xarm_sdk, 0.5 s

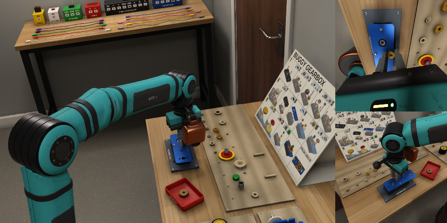R 672 -137 62, 0 0 -100, 66 -75 0, 20. Camera -427 -597 928, 77 36 -53, 37 -93 -10
arm.set_servo_cartesian([672.0, -136.9, 62.1, 180.0, 0.1, 41.5])
arm.set_gripper_position(155)

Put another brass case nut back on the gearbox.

arm.set_servo_cartesian([671.8, -136.9, 81.6, 180.2, 0.2, 57.3])
arm.set_gripper_position(270)
